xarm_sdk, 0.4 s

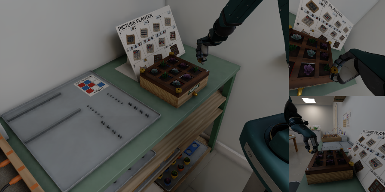R 2 -576 171, 1 1 -100, -13 -99 -1, 20, tips 15 29 124, 24 64 125, 7 63 125. Base. Camera 502 236 730, -20 -73 -65, -96 27 -1
arm.set_servo_cartesian([2.4, -576.4, 170.7, -179.6, -0.3, -7.6])
arm.set_gripper_position(174)
arm.move_thumb(15.1, 28.8, 124.3)
arm.move_index(24.0, 63.7, 125.4)
arm.move_middle(6.7, 63.1, 124.6)
base.move(0.0, 0.0, 0.0)

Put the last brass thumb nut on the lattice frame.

arm.set_servo_cartesian([-44.3, -585.9, 128.6, -179.9, 0.1, -11.7])
arm.set_gripper_position(44)
arm.move_thumb(16.1, 40.6, 121.3)
arm.move_index(22.9, 57.7, 123.4)
arm.move_middle(6.5, 58.4, 122.9)
